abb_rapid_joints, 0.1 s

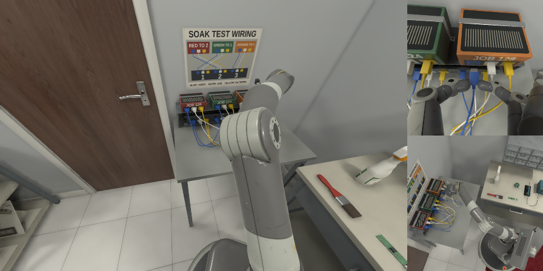R joints -47 36 -66 82 46 65 17, 805 138 138, 58 24 -78, 43 -90 4, 13, tips 0 -22 158, 30 126 156, 0 15 160, -30 123 159. Torso joints 500. Base. Head 17 41. Camera 37 207 558, 71 20 -67, 28 -96 1
MoveAbsJ [-47.1,35.6,-65.5,81.7,46.1,64.7,16.7], vmax, fine, tool0;
g_MoveTo 13.3;
Set_thumb [0.0,-21.6,157.9];
Set_index [30.3,126.0,155.8];
Set_middle [0.0,15.1,160.2];
Set_ring [-30.3,122.9,158.7];
Set_torso [500.4];
Set_base [0.0,0.0,0.0];
Set_head [16.5,41.3];

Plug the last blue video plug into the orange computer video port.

MoveAbsJ [-47.0,35.7,-65.5,81.5,46.1,64.7,16.8], vmax, fine, tool0;
g_MoveTo 0.2;
Set_thumb [0.0,-2.6,146.9];
Set_index [30.3,126.4,155.7];
Set_middle [0.0,-13.9,140.6];
Set_ring [-30.3,122.7,158.9];
Set_base [-0.1,0.0,0.0];
